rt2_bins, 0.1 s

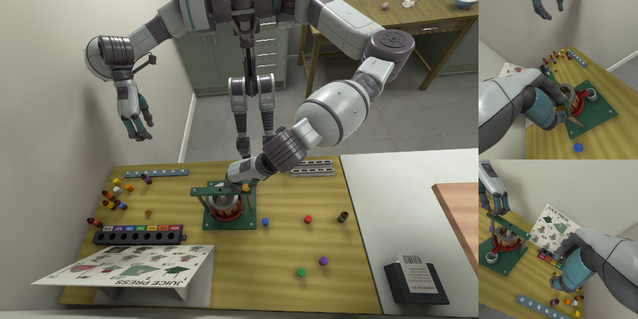R 537 -351 368, 3 0 -100, 100 0 3, 41, tips 21 27 153, 34 89 154, 9 88 155. L 711 -14 242, 0 -1 -100, 3 100 -1, 21, tips 25 -41 151, 33 -81 154, 9 -83 153. Base. Camera 1045 54 899, -55 -12 -82, -2 99 -13

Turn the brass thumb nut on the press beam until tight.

0 128 128 128 128 128 128 168 128 128 128 128 128 128 128 128 128 128 128 128 128 128 146 158 127 131 128 128 128 128 128 128 128 128 128 128
